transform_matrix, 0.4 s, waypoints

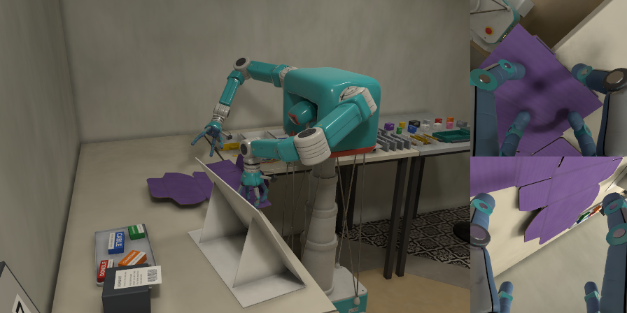R 457 -275 938, 53 65 -55, 36 42 83, 126, tips 0 -73 123, 73 0 123, 0 73 123, -73 0 123. L 401 178 848, 0 2 -100, -2 100 2, 65, tips 0 39 123, 40 0 123, 0 -39 123, -40 0 123. Base. Camera 887 1508 1538, -28 -90 -34, -95 31 -1
right matrix: -0.772 0.356 0.527 0.457 0.636 0.422 0.646 -0.275 0.008 0.834 -0.552 0.938; gripper: 0.126; thumb: 0.000 -0.073 0.123; index: 0.073 0.000 0.123; middle: 0.000 0.073 0.123; ring: -0.073 0.000 0.123
left matrix: -1.000 -0.018 -0.002 0.401 -0.018 1.000 0.016 0.178 0.002 0.016 -1.000 0.848; gripper: 0.065; thumb: 0.000 0.039 0.123; index: 0.040 0.000 0.123; middle: 0.000 -0.039 0.123; ring: -0.040 0.000 0.123
base: 0.000 0.000 0.000

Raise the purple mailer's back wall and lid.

right matrix: -0.759 0.365 0.539 0.452 0.651 0.415 0.635 -0.283 0.008 0.833 -0.553 0.938; thumb: 0.000 -0.073 0.124
left matrix: -1.000 -0.002 -0.004 0.405 -0.002 1.000 0.016 0.171 0.004 0.016 -1.000 0.848; thumb: 0.000 0.040 0.124
